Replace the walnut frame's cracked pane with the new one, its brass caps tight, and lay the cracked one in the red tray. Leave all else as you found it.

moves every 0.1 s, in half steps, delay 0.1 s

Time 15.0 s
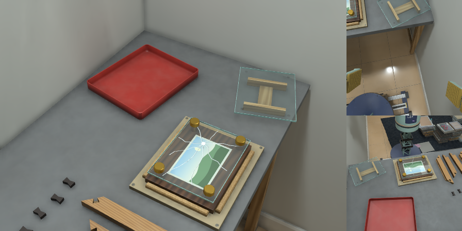C543 R644643430478595520574503567176e660449379

hold
R500506500
R500520500e500518502
R500536500e500536500
R500546500e500546502
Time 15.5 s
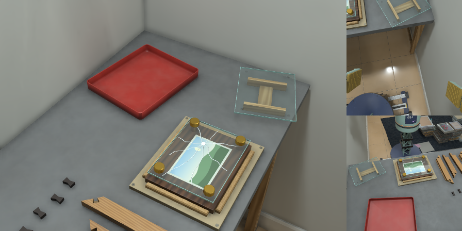C543 R644647430478596520574503567176e660453380

R500546500e502544504
R500540500e500540498
R500524500e499528488
R500508500e499512488
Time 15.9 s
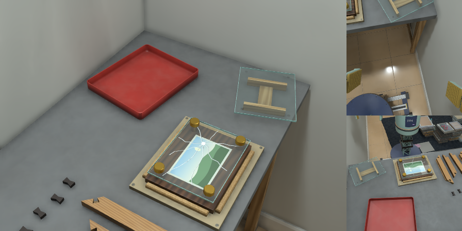C543 R644655430478596520574503567176e661460380

hold
hold
hold
hold
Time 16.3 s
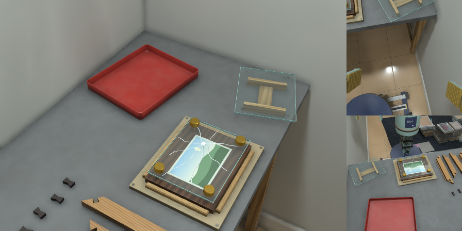C543 R644655430478595520574503567176e660461379

R498500500
R494500502500498500500
R482502503498496498500
R468504504498492496500
R450504504498488494500
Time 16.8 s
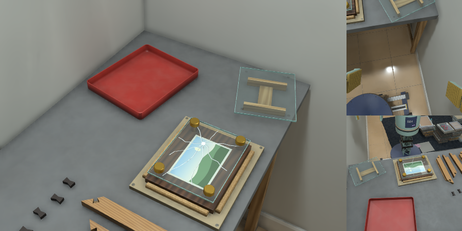C543 R641655430479596519573503568176e657462379

R439504505498486494500
R431504511498486494500
R427502513500486494500
R423500510502484494500
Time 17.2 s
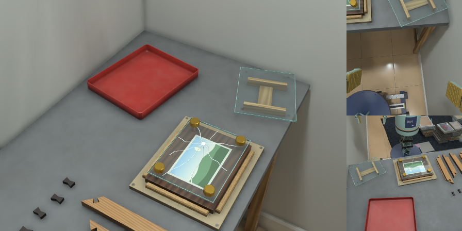C543 R628657432482597516566500575176e646463381

R423496512504484494500
R421494514504484496500
R417492514506486496500
R411490513508486499500
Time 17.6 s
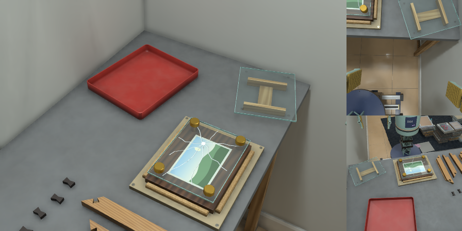C543 R612657434486598517557494582176e633464380

R407488511508486499500
R403486509508484501500
R397482508510484501500
R389480504510484503500
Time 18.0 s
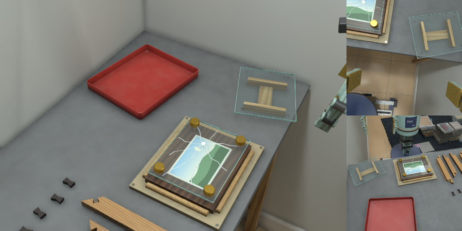C543 R592657436486597521547488587176e621465378

R384478499510484503500
R380474495510484505500
R378470493510486507500
R393470488508486507500
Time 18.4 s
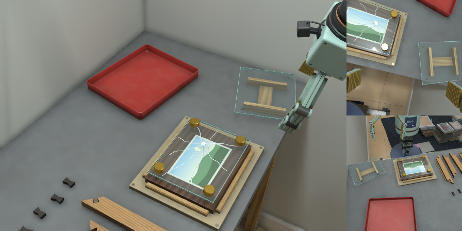C543 R568655435483595527537481591176e608467373

R411472489505488508500
R423474488503490508500
R413474483503490510500
R388472471505486512500
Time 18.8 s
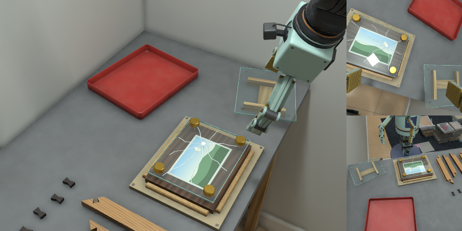C543 R551653432478593529531478593176e601467368

R371472458507482515500
R366472446507482515500
R374470444505482516500
R392472448501484514500
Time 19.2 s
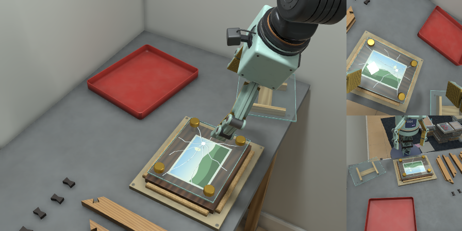C543 R527649423470590531522475594176e593468361

R415478454499488512500
R450488470499494508500
R483496487
R494498494500498504500
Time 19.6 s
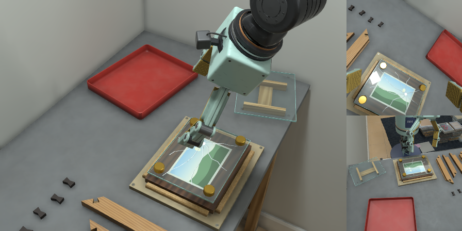C543 R513646416463588529517476595176e590468358

hold
hold
hold
R502504500500500500460
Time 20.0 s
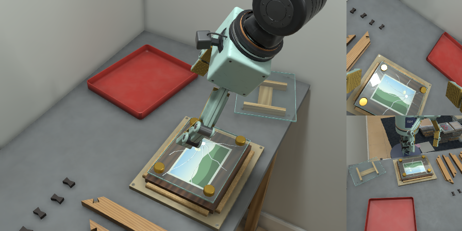C543 R513646416462588529517476596176e590468358

R506508504498502498460
R513520513496504494460
R524534522493504489460
R540548529489508485460
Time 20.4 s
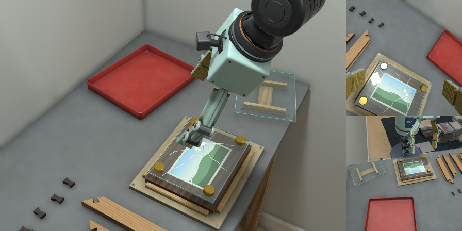C543 R514648417464589528518477596157e589469359

R552558534485510483460
R557562536483510481460
R565564537482510479460
R567560537482512479460
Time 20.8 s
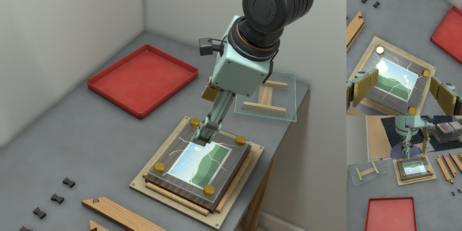C543 R523659423476595520521485597110e586475369

R566556531484512479460
R566552527484512479463
R562548523483510481500
R551538518487508485500
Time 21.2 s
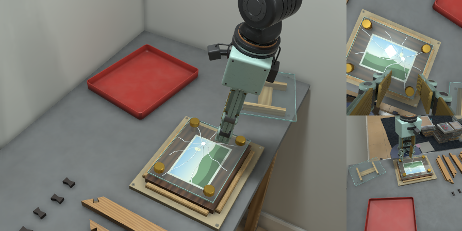C543 R539673430493600506529496596045e583485386

R537526511491506487500
R522512506497504492500
R510506503498502494500
R504504500
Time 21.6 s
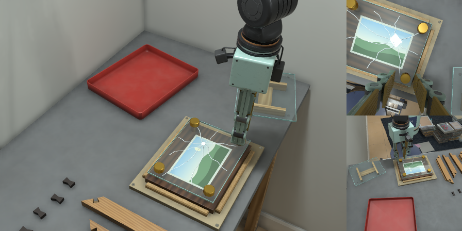C543 R546678432499600500532500595044e583489391

hold
R500500500
hold
hold
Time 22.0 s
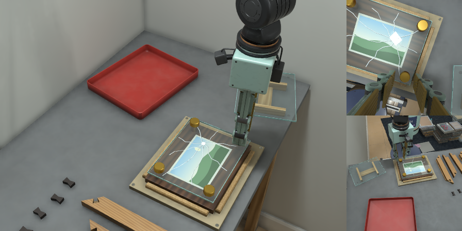C543 R546678432500600500532500595044e583489391

R500502500
R500506500
R500514502
R502518502
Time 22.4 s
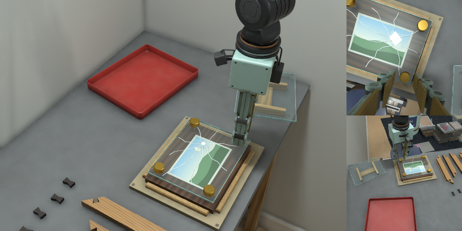C543 R547679433501600500532500595044e582490392

R500518502
R500516500
R500512500
R502506500500500500460
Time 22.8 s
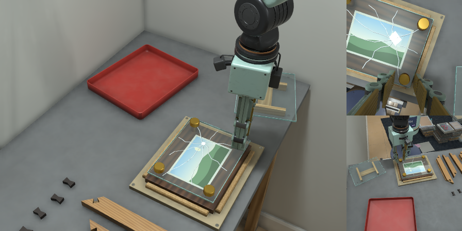C543 R547683433501600500532500595044e580492394

R500500500500500500460
R500500500500500500460
R500500500500500500460
hold
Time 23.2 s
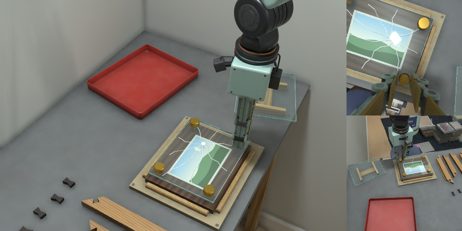C543 R547683433501600500532500595025e580492394

hold
hold
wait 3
R500500500500466500500
R500500500500432500500
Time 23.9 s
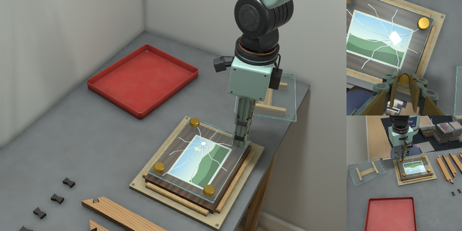C543 R547683433501600500523500597024e580492394

R500500500500418502500
R500500500500418500500
R500500500500418500500
R500500500500418498500
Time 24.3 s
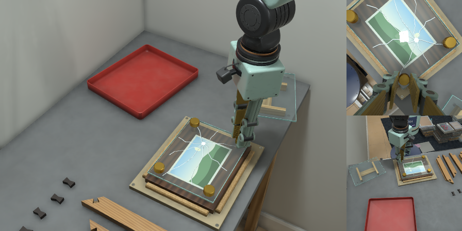C543 R547683433500600500463500593024e581492394

R500500500500418500500
R500500500500418500500
R500500500500418500500
R500500500498418500500
